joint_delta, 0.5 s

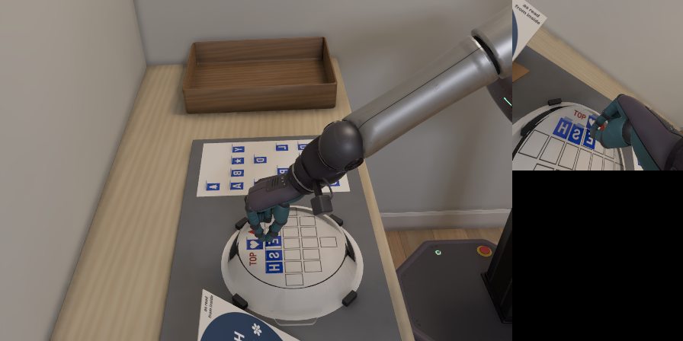R joints -59 69 -43 73 20 19 39, 650 320 83, 7 -1 -100, 99 -12 7, 0, tips 15 41 125, 16 53 126, 6 44 65, -10 42 57, -22 41 52. Torso joints 755. Base. Camera 636 947 750, 3 -77 -63, -100 0 -4

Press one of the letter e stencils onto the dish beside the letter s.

R503514503494502493504500t501508498i501492497m500500500r500500500l500500500 B500500500
